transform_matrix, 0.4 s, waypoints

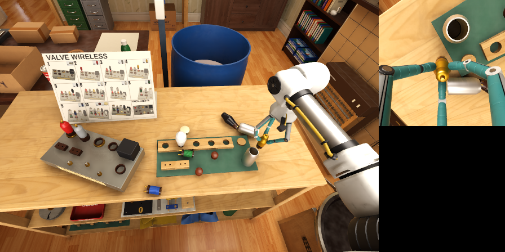R 356 -772 100, 0 -1 -100, 100 10 0, 24, tips 0 -18 198, 16 10 199, -16 10 199. Base. Camera 185 -302 674, 50 -33 -80, -50 -87 4
matrix: -0.100 0.995 0.003 0.356 0.995 0.100 -0.006 -0.772 -0.007 0.002 -1.000 0.100; gripper: 0.024; thumb: 0.000 -0.018 0.198; index: 0.016 0.010 0.199; middle: -0.016 0.010 0.199
base: 0.000 0.000 0.000

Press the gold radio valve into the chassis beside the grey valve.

matrix: -0.100 0.995 -0.004 0.425 0.995 0.100 0.001 -0.646 0.002 -0.003 -1.000 0.171; gripper: 0.009; thumb: 0.000 0.002 0.191; index: -0.010 -0.006 0.187; middle: 0.010 -0.005 0.187
